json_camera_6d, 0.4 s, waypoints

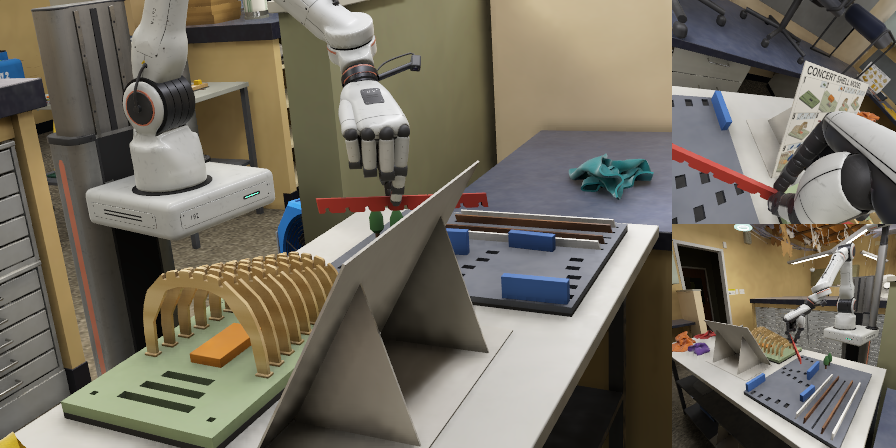R 97 -53 1453, 10 96 25, 19 23 -95, 0, tips 21 56 177, 23 78 178, 9 64 89, -14 61 79, -31 60 72. Base. Camera 575, -10 -95 -31
{"arm": {"position": [0.097, -0.053, 1.453], "rotation": [0.977, -0.141, 0.162, 0.191, 0.233, -0.954], "gripper": 0.000, "thumb": [0.021, 0.056, 0.177], "index": [0.023, 0.078, 0.178], "middle": [0.009, 0.064, 0.089], "ring": [-0.014, 0.061, 0.079], "little": [-0.031, 0.060, 0.072]}, "base": [0.000, 0.000, 0.000]}

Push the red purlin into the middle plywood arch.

{"arm": {"position": [0.019, -0.042, 1.394], "rotation": [0.910, -0.169, 0.378, 0.406, 0.181, -0.896], "gripper": 0.000, "thumb": [0.023, 0.066, 0.174], "index": [0.025, 0.069, 0.175], "middle": [0.009, 0.064, 0.089], "ring": [-0.014, 0.061, 0.079], "little": [-0.031, 0.060, 0.072]}, "base": [0.000, 0.000, 0.000]}
